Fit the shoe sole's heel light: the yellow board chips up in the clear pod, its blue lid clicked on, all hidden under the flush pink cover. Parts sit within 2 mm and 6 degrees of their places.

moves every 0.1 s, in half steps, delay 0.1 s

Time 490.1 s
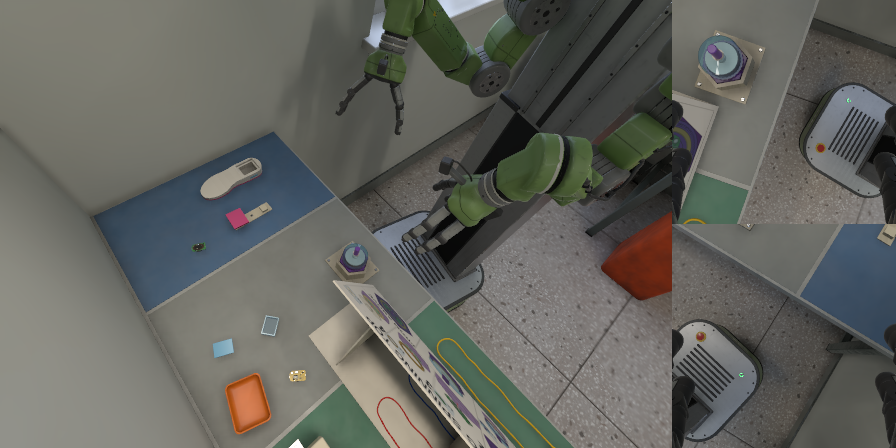C558 R533637410483589458405496531126t518426647i518574647m482574647r482426647e607623446 L560637341466591523554499584126t518574647i518426647m482426647r482574647e639619359

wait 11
Re496508499
hold
hold
R502498500 L502498500
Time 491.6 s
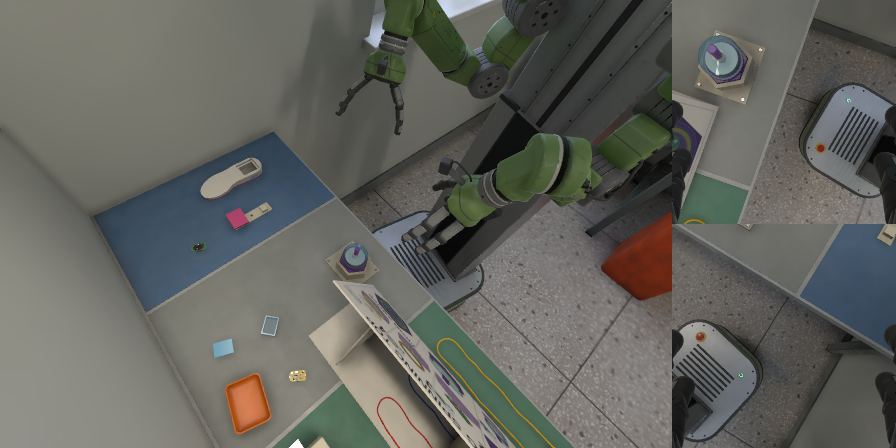C558 R533637410483589458405496531126t518426647i518574647m482574647r482426647e607624446 L560637341466591523554499584126t518574647i518426647m482426647r482574647e639619359

hold
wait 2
B501499505
B504498518
B508495535
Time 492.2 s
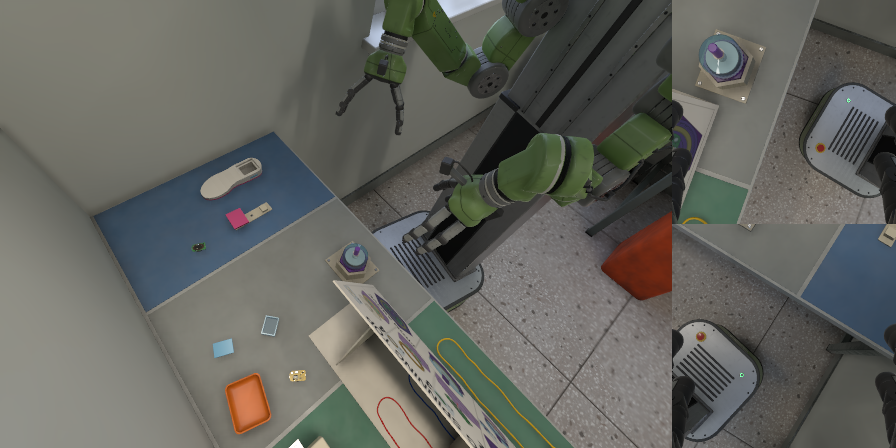C558 R533637410483589458405496530126t518426647i518574647m482574647r482426647e606624446 L560637340466591522553499585126t518574647i518426647m482426647r482574647e639619359

B511493551
B513491563
B515491570
B515491570
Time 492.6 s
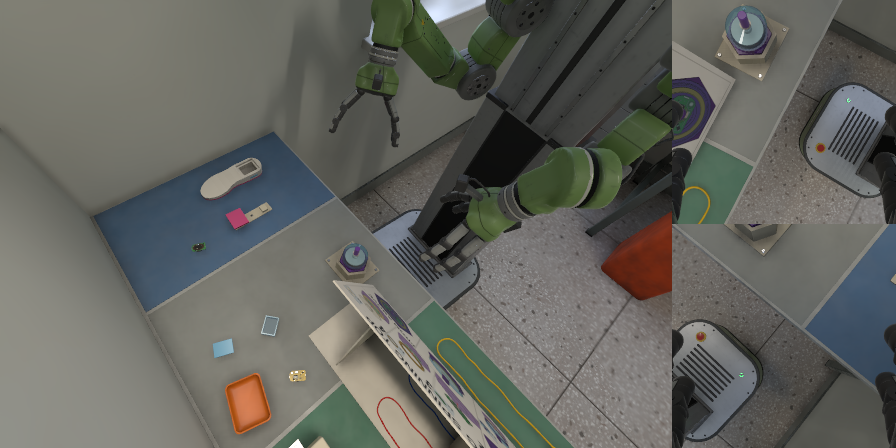C558 R528637395490589456401496515126t518426647i518574647m482574647r482426647e597624443 L566637331463591517539499592126t518574647i518426647m482426647r482574647e641619361

B514492566
B512493556
B509494542
B505497525
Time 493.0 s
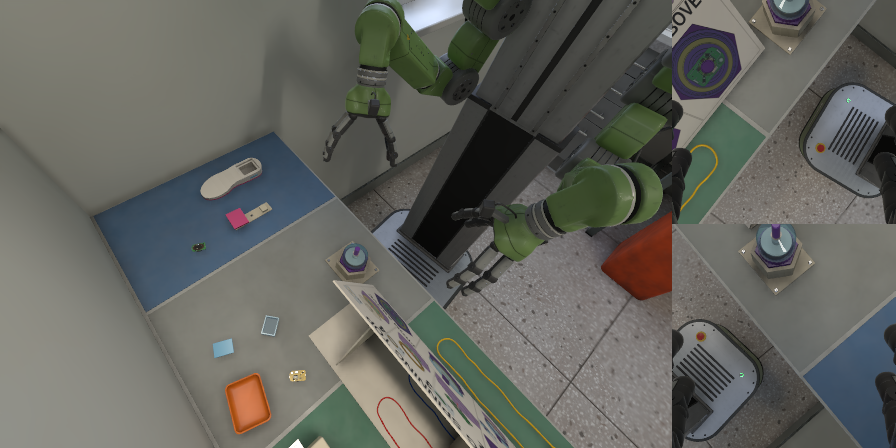C558 R525637378498589455400496497126t518426647i518574647m482574647r482426647e584624437 L574637321461591510522499597126t518574647i518426647m482426647r482574647e643619364

hold
hold
hold
hold
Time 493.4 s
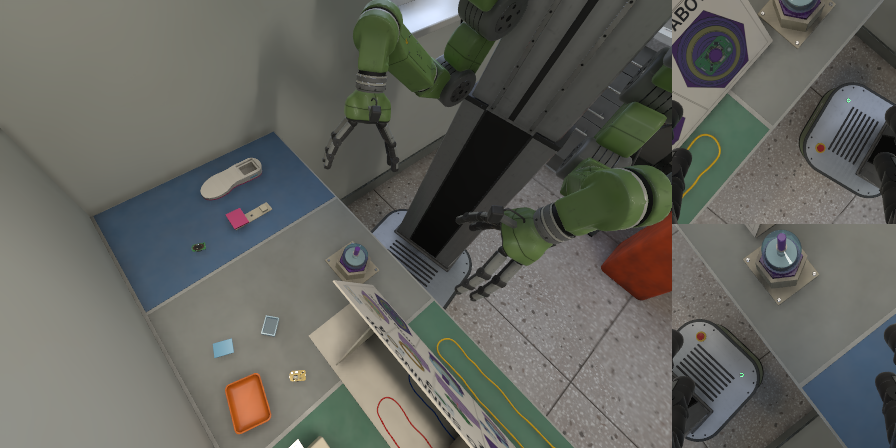C558 R526637375499589455400496494126t518426647i518574647m482574647r482426647e582624435 L576637320460591509520499598126t518574647i518426647m482426647r482574647e643619365

hold
hold
hold
R498502502502498502500
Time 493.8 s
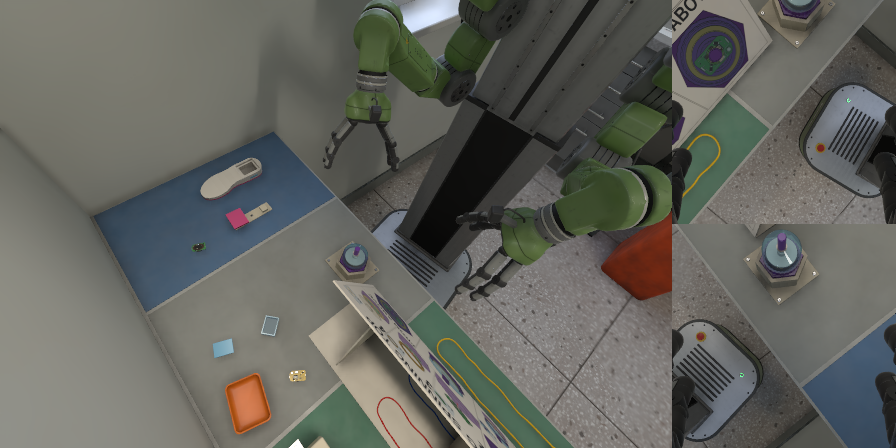C558 R525637375499589455400496494126t518426647i518574647m482574647r482426647e582624435 L576637320460591509520499598126t518574647i518426647m482426647r482574647e643619365

R493506505503496507500
R486510510506494511500
R478516513510490518500
R471520516513486522500
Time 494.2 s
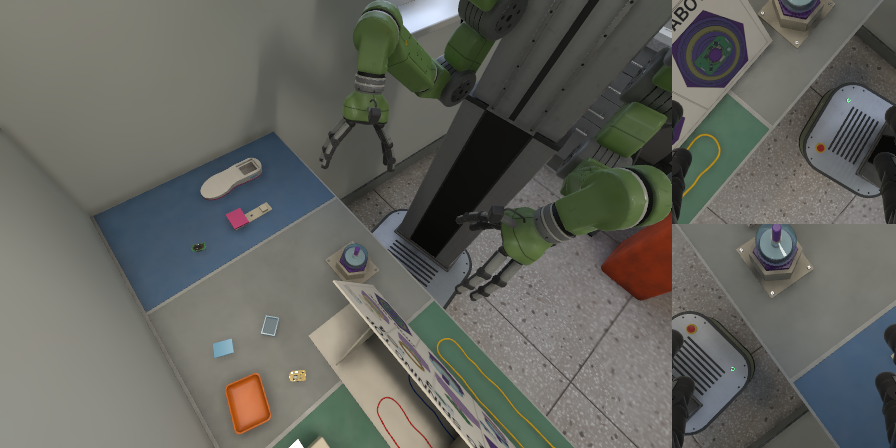C558 R523639376496590457401491491126t518426647i518574647m482574647r482426647e582624435 L576637320460591509520499598126t518574647i518426647m482426647r482574647e643619365

R465524521516482527500
R458524524520478531500
R451526529525474536500
R445524532529470538500
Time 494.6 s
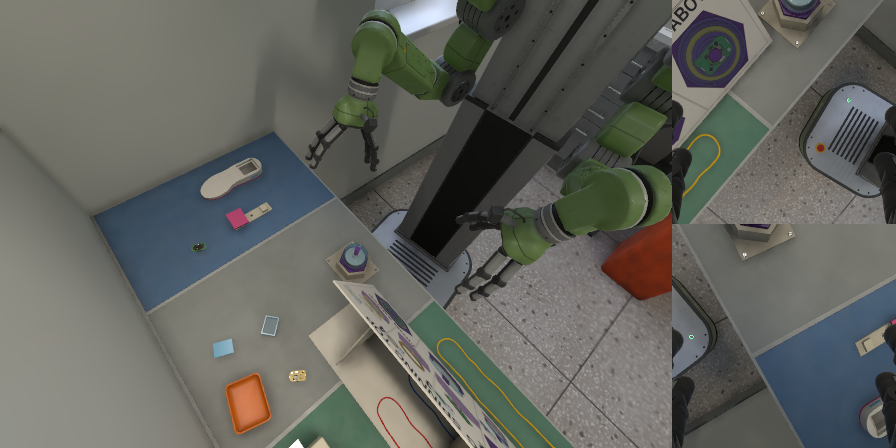C558 R515644381483593467407474475126t518426647i518574647m482574647r482426647e582625436 L576637320460591509520499598126t518574647i518426647m482426647r482574647e643619365

R439520534534466541500
R434516535540462544500
R432512537546456549500
R428504534551452550500
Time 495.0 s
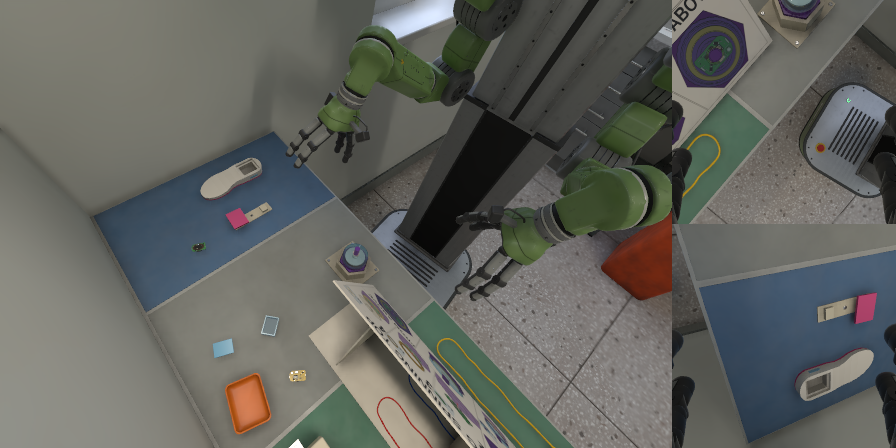C558 R501648389462591484427460444126t518426647i518574647m482574647r482426647e582626437 L576637320460591509520499598126t518574647i518426647m482426647r482574647e643619365

R427494530559448551500
R426482524565444554500
R427472516571438555500
R431462502579436556500
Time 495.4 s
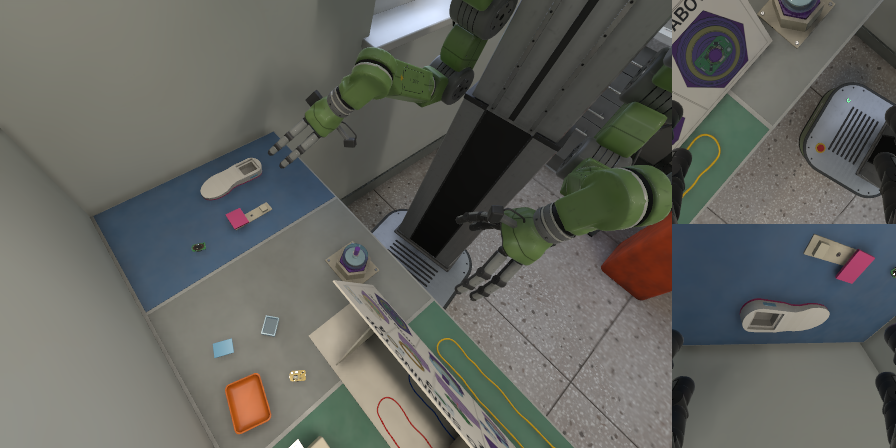C558 R485646395434575500470474408126t518426647i518574647m482574647r482426647e582626439 L576637320460591509520499598126t518574647i518426647m482426647r482574647e643619365

R439454487587434557500
R450446469593434558500
R463442448598432561500
R480440428602432563500
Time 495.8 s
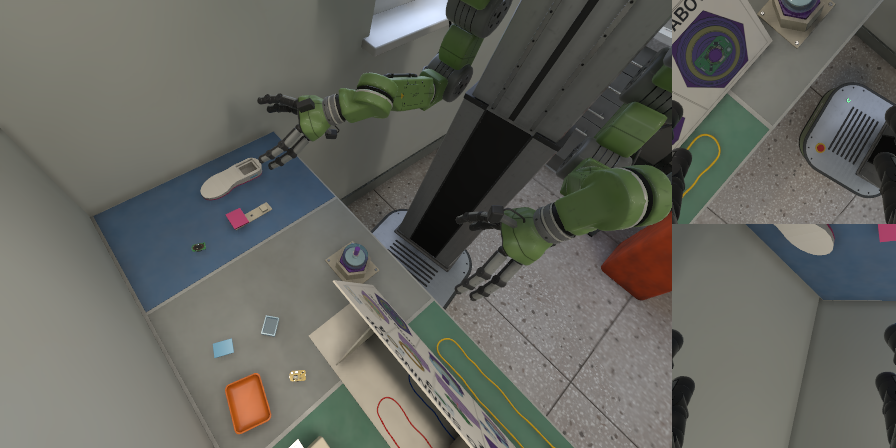C558 R472635391410543501515533407126t518426647i518574647m482574647r482426647e583627442 L576637320460591509520499598126t518574647i518426647m482426647r482574647e643619365

R499444409604432565500
R518450391603432569500
R536458378599434573500
R553464372590436574500
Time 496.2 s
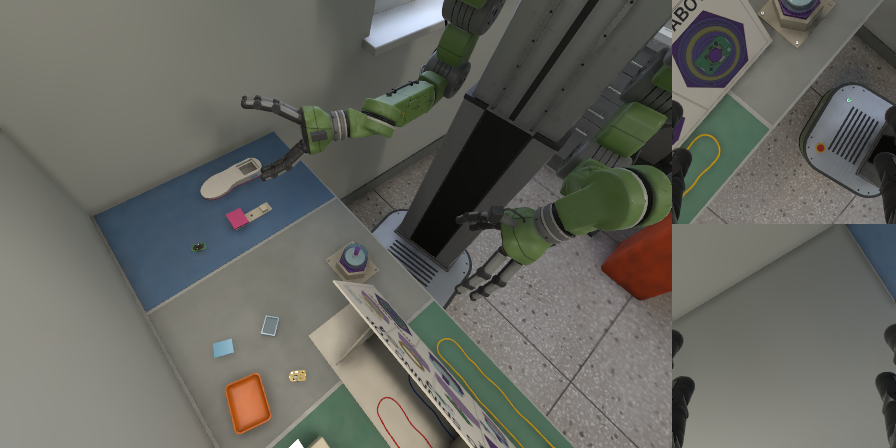C558 R472624370404508474517593466126t518426647i518574647m482574647r482426647e582627445 L576637320460591509520499598126t518574647i518426647m482426647r482574647e643619365

R565470372578438574500
R571474375565440570500
R571476383551442566500
R570474395538444560500
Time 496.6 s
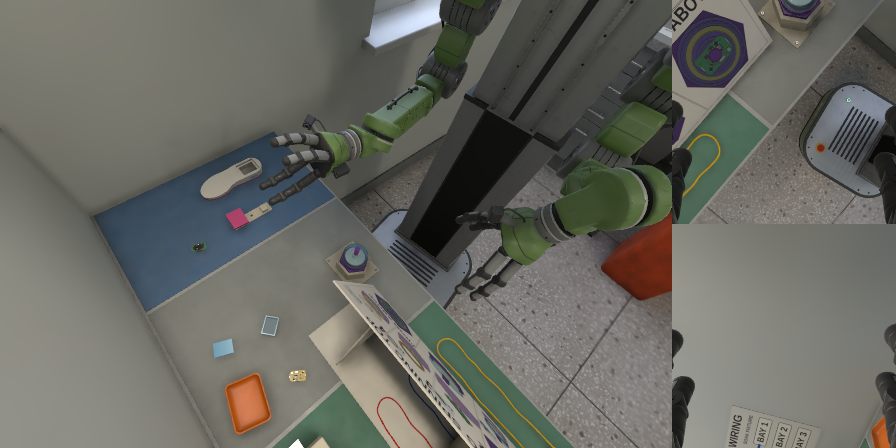C558 R485617343424488436471594517126t518426647i518574647m482574647r482426647e580627445 L576637320460591509520499598126t518574647i518426647m482426647r482574647e643619365

R564476408531446553500
R557476423526448546500
R552480437524450542500
R548486448523452538500
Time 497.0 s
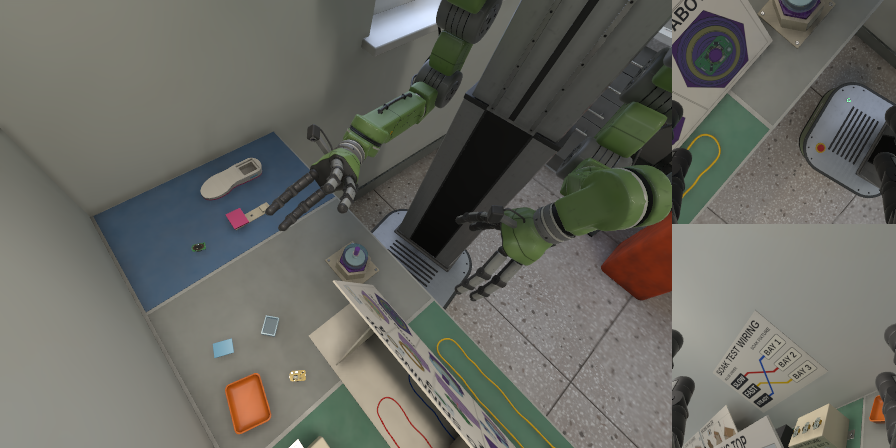C558 R499612324458483411433572518126t518426647i518574647m482574647r482426647e576629439 L576637320460591509520499598126t518574647i518426647m482426647r482574647e643619365

R544494462525454536500
R540504473527456536500
R535514485527458534500
R527522496530460533500
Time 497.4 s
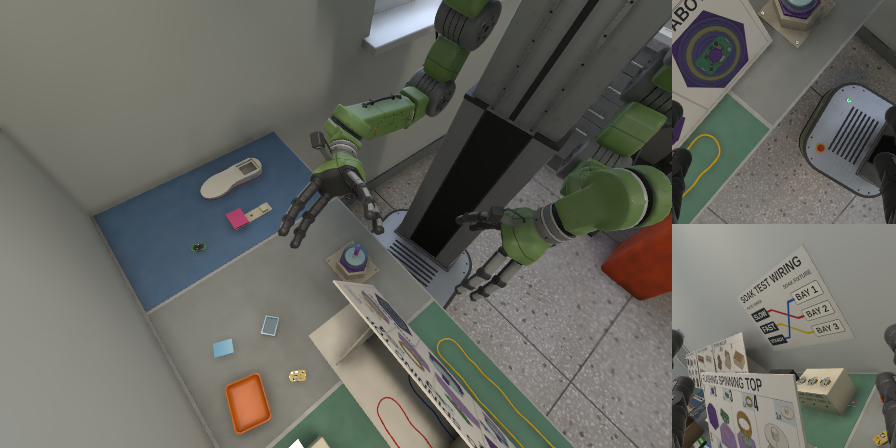C558 R508613316491494401413549505126t518426647i518574647m482574647r482426647e571630431 L576637320460591509520499598126t518574647i518426647m482426647r482574647e643619365

R519526507532464533500
R514532518534466531500
R508534527534468529500
R499536534534470529500
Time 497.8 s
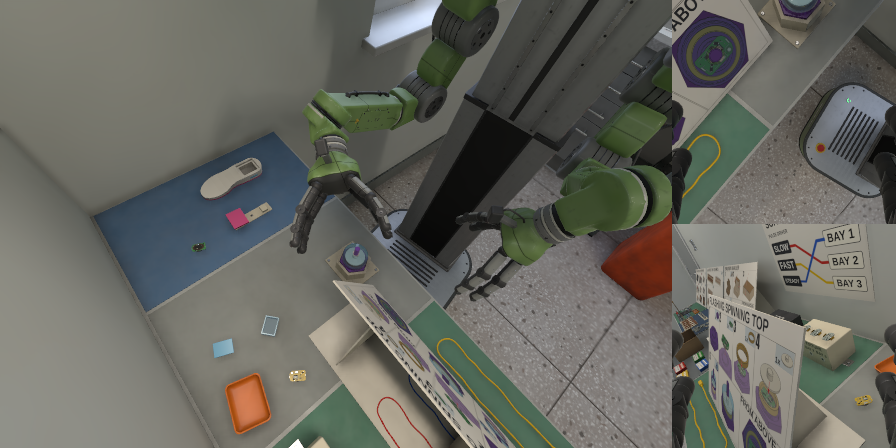C558 R513620318514517402405529491126t518426647i518574647m482574647r482426647e564630425 L576637320460591509520499598126t518574647i518426647m482426647r482574647e643619365

R492536539533474527500
R488534545533476527500
R485532548533478525500
R480530552531482523500
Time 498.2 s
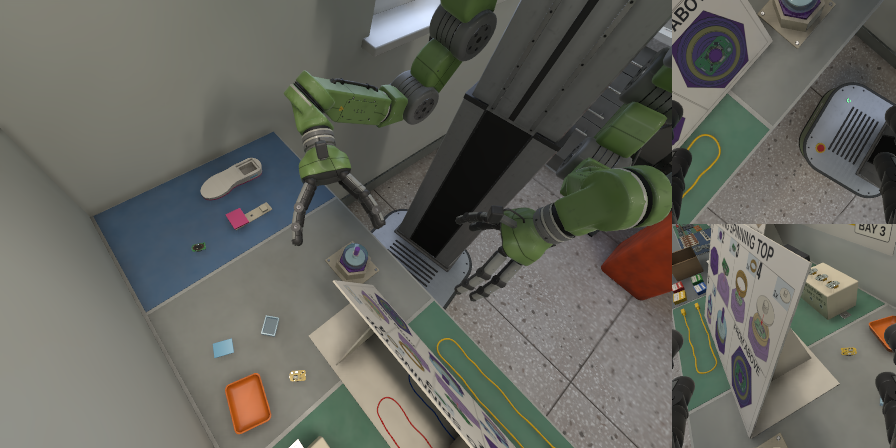C558 R511628326526542413403514478126t518426647i518574647m482574647r482426647e558628421 L576637320460591509520499598126t518574647i518426647m482426647r482574647e643619365

R478528553529484520500
R476522553530484518500
R475518551528486518500
R477514547524490516500
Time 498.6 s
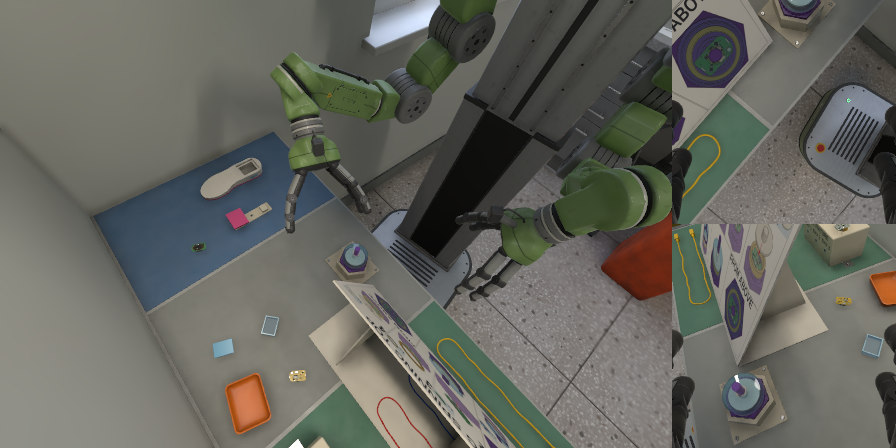C558 R507634338528562427405506469126t518426647i518574647m482574647r482426647e552626418 L576637320460591509520499598126t518574647i518426647m482426647r482574647e643619365

R480512544520492513500
R480508540518492513500
R483508534517492510500
R486506528513494508500
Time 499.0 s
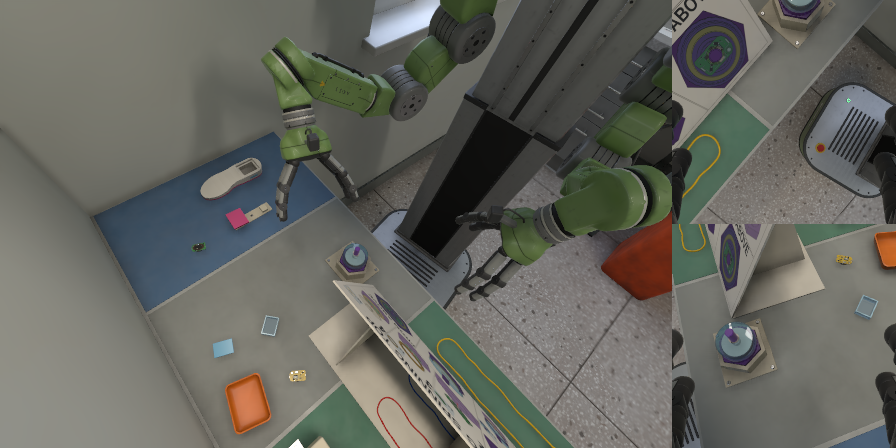C558 R502638346525574438407501464126t518426647i518574647m482574647r482426647e549623417 L576637320460591509520499598126t518574647i518426647m482426647r482574647e643619365

R491502523509496505500
R494502515507498505500
R499500508
Re515448506
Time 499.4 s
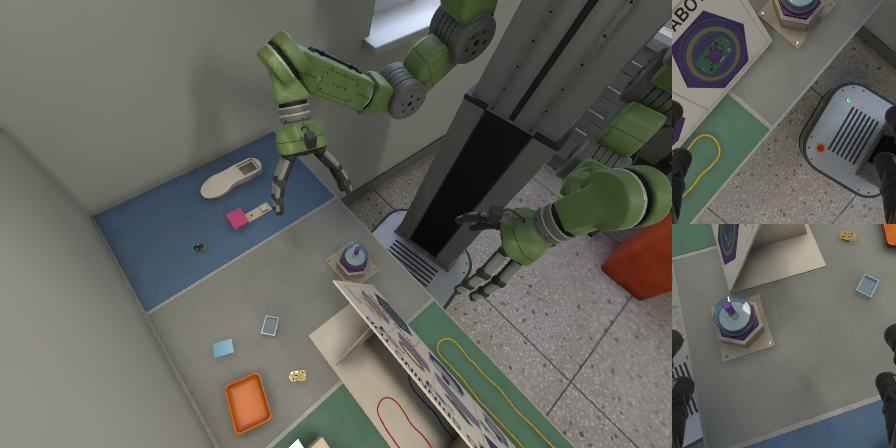C558 R500639350524579443408500461126t518426647i518574647m482574647r482426647e548622417 L576637320460591509520499598126t518574647i518426647m482426647r482574647e643619365

R502498502
Re515448506
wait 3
R504498501
hold
R504498503
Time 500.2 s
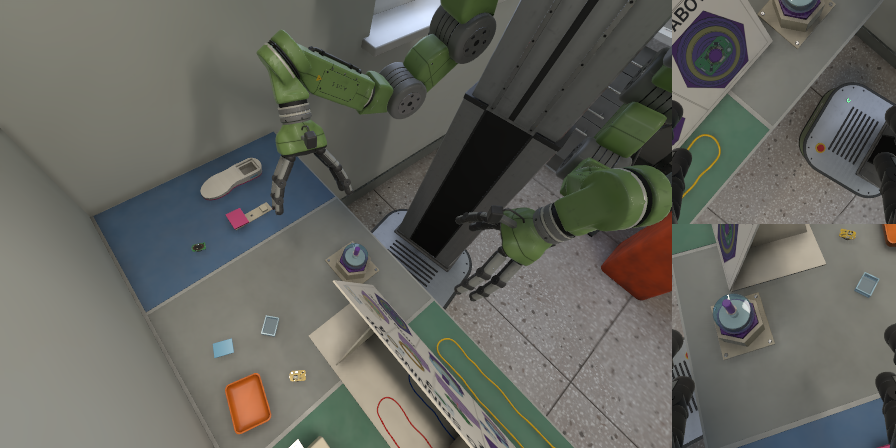C558 R500639351524579443408500461126t518426647i518574647m482574647r482426647e548622417 L576637320460591509520499598126t518574647i518426647m482426647r482574647e643619365

hold
hold
hold
B503496505
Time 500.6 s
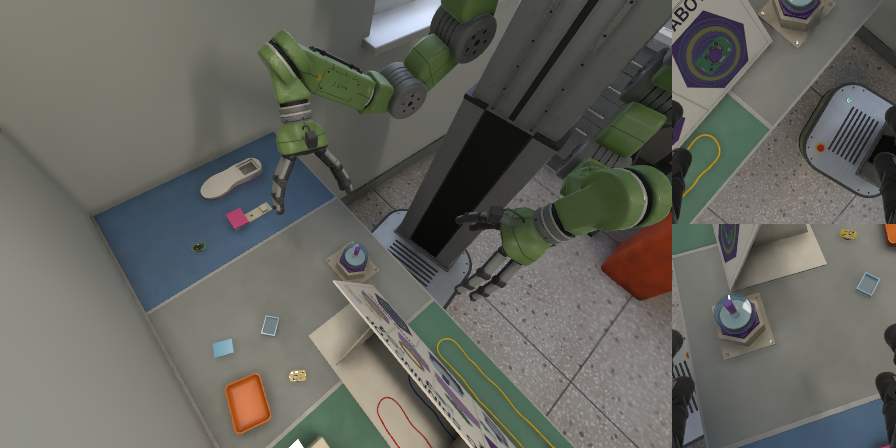C558 R500639351524579443408500461126t518426647i518574647m482574647r482426647e548622417 L576637320460591509520499598126t518574647i518426647m482426647r482574647e643619365

B509488516
B517477531
R492502501 B525467544
B532459554
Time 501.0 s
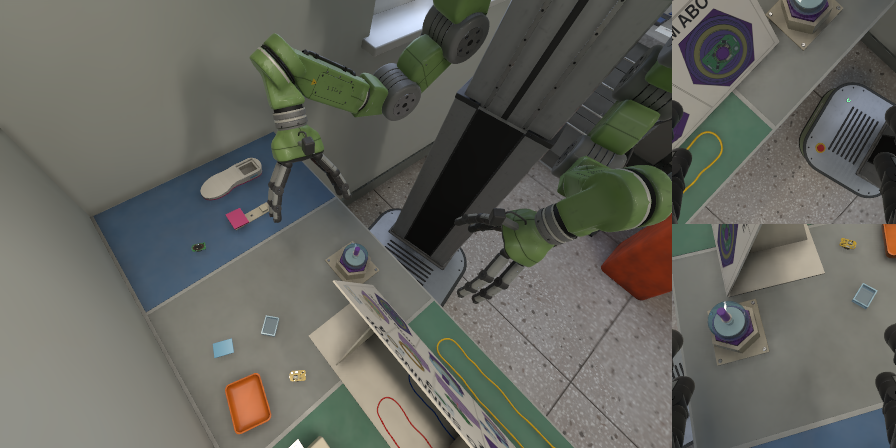C558 R498638345526579445410499456126t518426647i518574647m482574647r482426647e542622415 L575637318459591507514499599126t518574647i518426647m482426647r482574647e639619367

B537452562
B540449568
B542447571
B542448571
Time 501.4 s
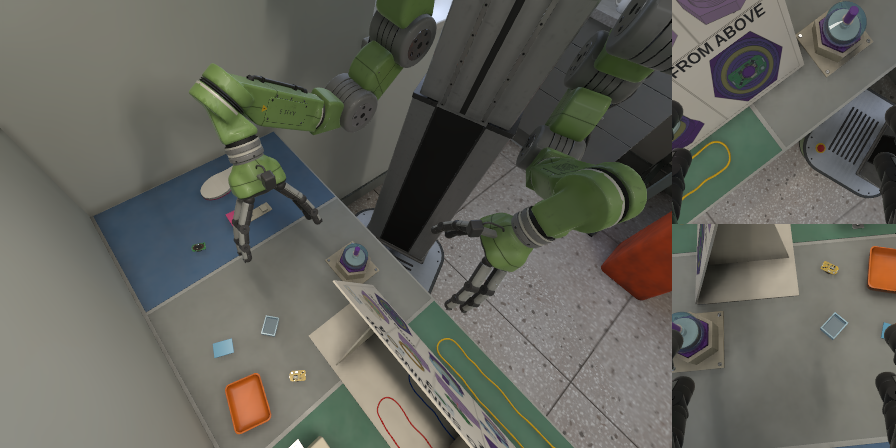C558 R484638325537579450420500440126t518426647i518574647m482574647r482426647e518622403 L565637313460591499496499600126t518574647i518426647m482426647r482574647e622619372

B540451567
B535456560
B529462551
B523470540
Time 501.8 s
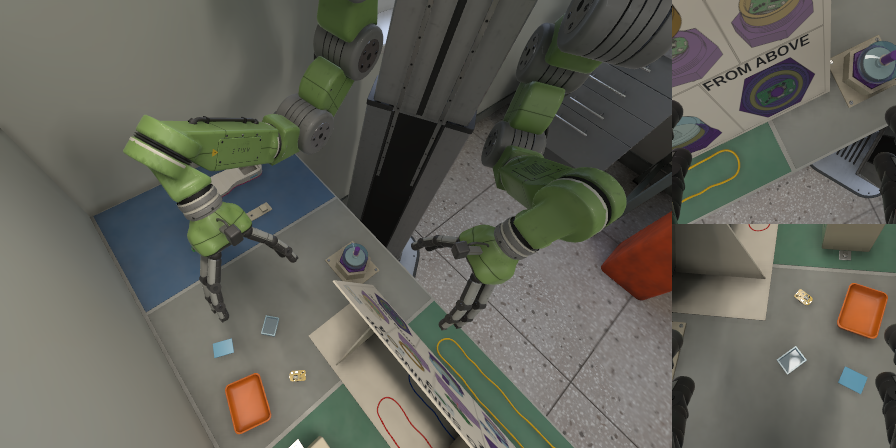C558 R476639302545579458432500427126t518426647i518574647m482574647r482426647e495621384 L558637305460592492477499597126t518574647i518426647m482426647r482574647e603619374

B515481526
B507491512
hold
hold
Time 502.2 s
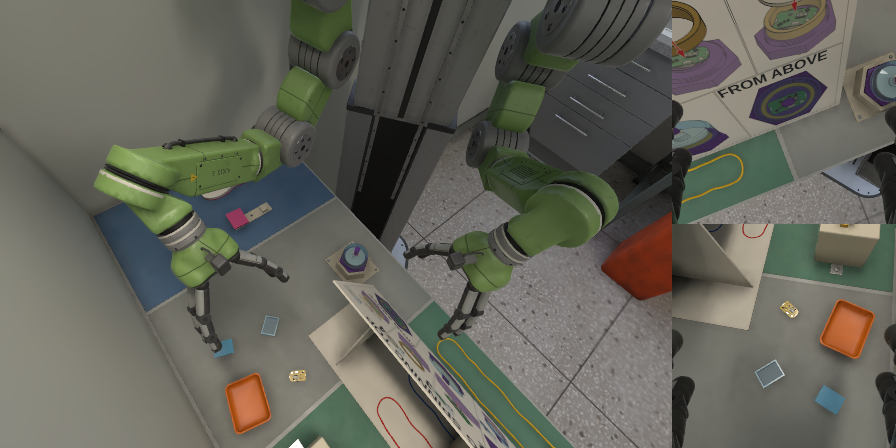C558 R475639293548579461437500422126t518426647i518574647m482574647r482426647e486622375 L556637302461592490471499596126t518574647i518426647m482426647r482574647e595619374

hold
hold
hold
hold
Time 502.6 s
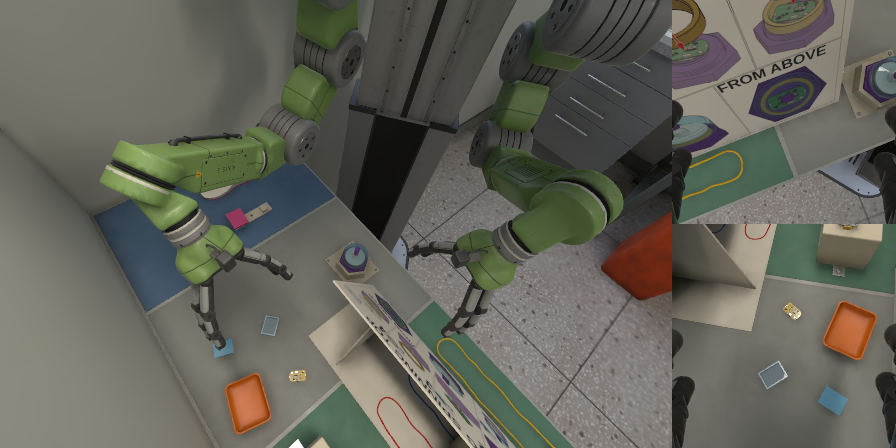C558 R476638294548579461437500422126t518426647i518574647m482574647r482426647e486622375 L557637303461591489471499596126t518574647i518426647m482426647r482574647e595619374

hold
hold
hold
R506504499500496500500t500505500i500495500m500495500r500505500
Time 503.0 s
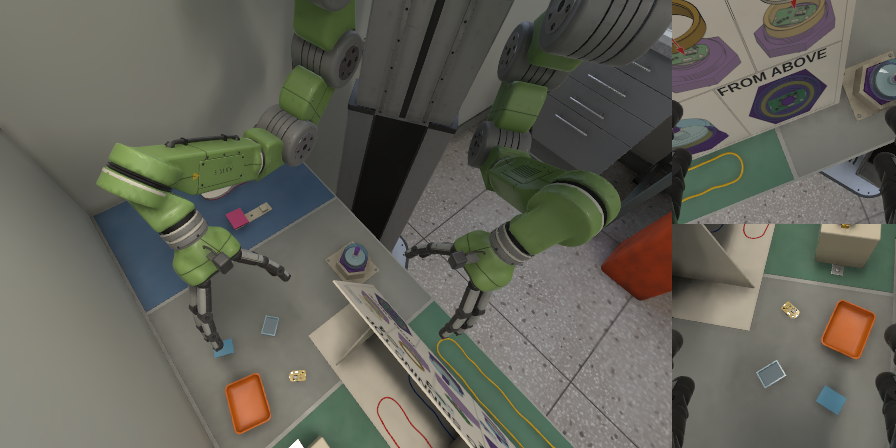C558 R475638294548579461437500422126t518426647i518574647m482574647r482426647e486622375 L556637302461591489471499596126t518574647i518426647m482426647r482574647e595619374

R509510493500494500500t500511500i500490500m500490500r500510500
R510516489500490500500t500511500i500489500m500489500r500511500
R514520490500488500500t500509500i500489500m500489500r500511500
R516522488500486502500t500507500i500489500m500489500r500511500
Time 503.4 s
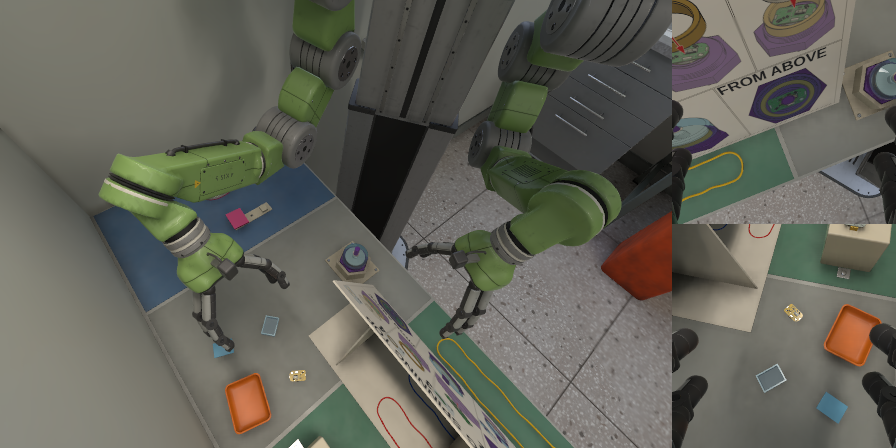C558 R477641292550579464441500419109t518437647i518563647m482563647r482437647e486622374 L557637302461591489471499596126t518574647i518426647m482426647r482574647e595619374

R520524487500484502500t500505500i500489500m500489500r500511500
R520526485500484502500t500505500i500489500m500489500r500511500
R520528485500484500500t500506500i500489499m500489499r500511499
R518526484500484500500t500507499i500489494m500489494r500511494
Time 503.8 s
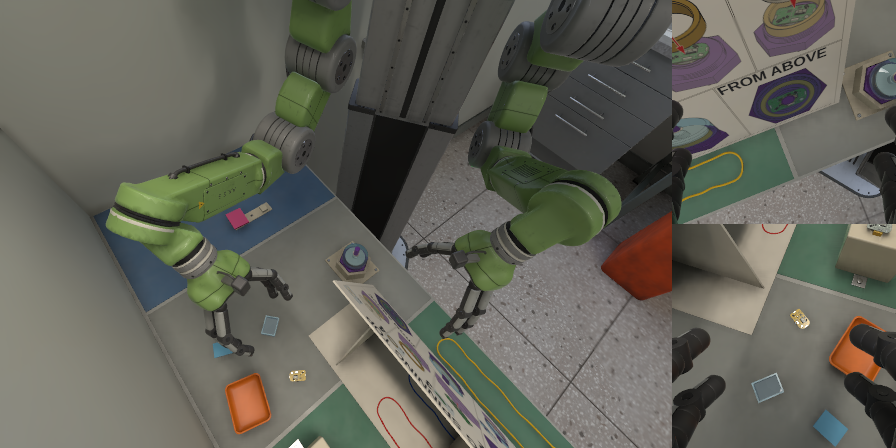C558 R481646289553579470451500413088t518445647i518549647m482549647r482451647e485622371 L557637302461591489471499596126t518574647i518426647m482426647r482574647e595619374

R518526484500482500500t500508500i500488489m500488489r500512489
R520528485500482502500t500509498i500488485m500488485r500512485
R520526485500484502500t500509494i500489489m500489489r500511489
R520526485500484502500t500509491i500490494m500490494r500510494
